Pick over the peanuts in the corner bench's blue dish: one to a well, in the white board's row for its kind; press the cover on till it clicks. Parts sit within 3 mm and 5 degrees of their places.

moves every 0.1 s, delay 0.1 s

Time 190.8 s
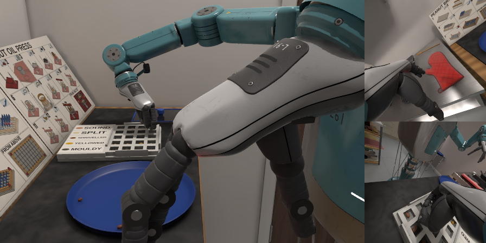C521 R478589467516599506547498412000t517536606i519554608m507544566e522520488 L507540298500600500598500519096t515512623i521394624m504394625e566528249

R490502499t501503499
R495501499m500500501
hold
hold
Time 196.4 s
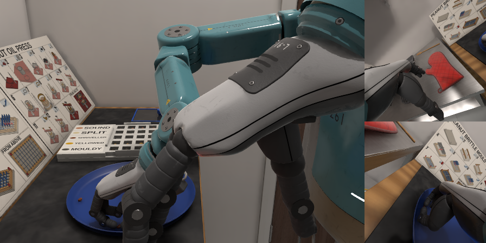C521 R473596369495600501401495516000t518537606i519556608m507544574e500529435 L507540298500600500598500519096t515512623i521394624m504394625e565529249

Rt500497500i500499500
Rt500500499i500499499m500500499
Rt500501498i500498498m500500497
Rt500503498i500497498
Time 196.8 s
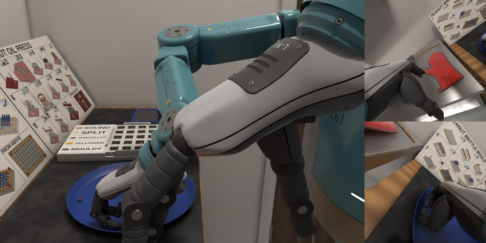C521 R473596369495600501401495516000t518536606i519554608m507544574e500529435 L507540298500600500598500519096t515512623i521394624m504394625e565529249

R500500500t500503499m500500497
R500498500m500500497
R500496500m500500497
R500493502m500500497e499492501
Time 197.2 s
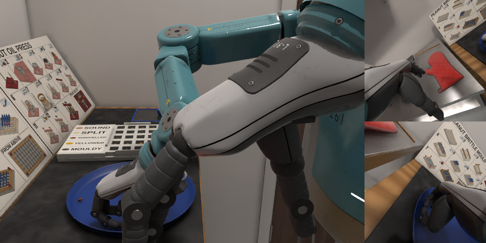C521 R473596369495600501401495516000t517536605i519553607m507544570e500528435 L507540298500600500598500519096t515512623i521394624m504394625e565529249

R501491503t501503499m500500497
R501490504
R501491504m500500497
R501495502
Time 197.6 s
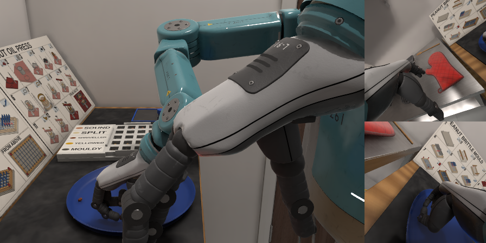C521 R473592371494600501402494516000t518537605i519553607m507544566e500526437 L507540298500600500598500519096t515512623i521394624m504394625e566528249

hold
R500500500
hold
R500499500
R498496503
R496493507
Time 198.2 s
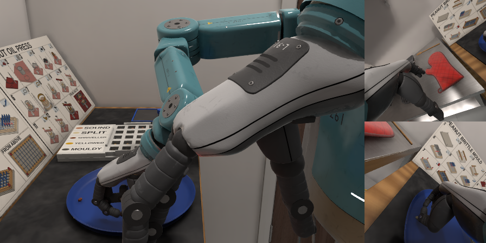C521 R473591371495600501401495516000t518537605i519553607m507544564e500525437 L507540298500600500598500519096t515512623i521394624m504394625e566528249

R494494513500501499500
R492495518
R488497524
R485499529e504495528
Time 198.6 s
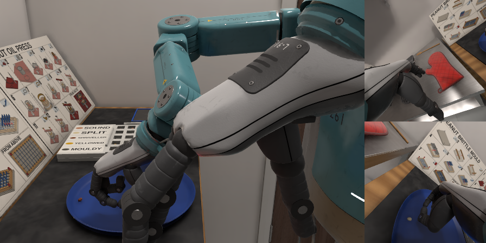C521 R471589376495600501402495517000t518537606i519553607m507544564e500523443 L507540298500600500598500519096t515512623i521394624m504394625e566528249

R483500534e505493530
R482500538
R481501539
R481500539
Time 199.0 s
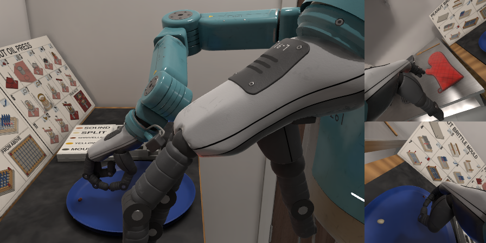C521 R464588390495600501402495517000t518537606i519553607m507544564e502521455 L507540298500600500598500519096t515512623i521394624m504394625e566529249

R481500539e512495531
R481500540e513495529
R481500540e513496527
R481500540e513498524
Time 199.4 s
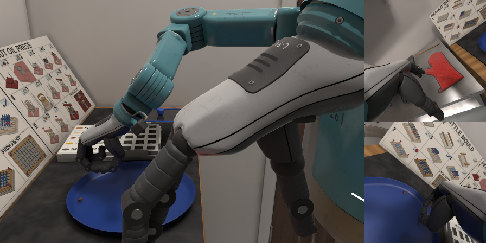C521 R456588407496600501402495517000t518537606i519553607m507544564e508520469 L507540298500600500598500519096t515512623i521394624m504394625e566528249

R481500539e514498523
R482500539e514498521
R485500540e514499520
R487500542e515499520
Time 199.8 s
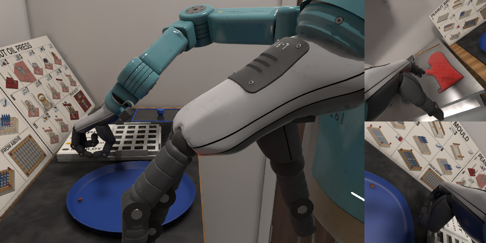C521 R449589424496600501402496517000t518537606i519553607m507544564e513519478 L507540298500600500598500519096t515512623i521394624m504394625e566528249

R492500543
R496500543
R498500543
R501500542
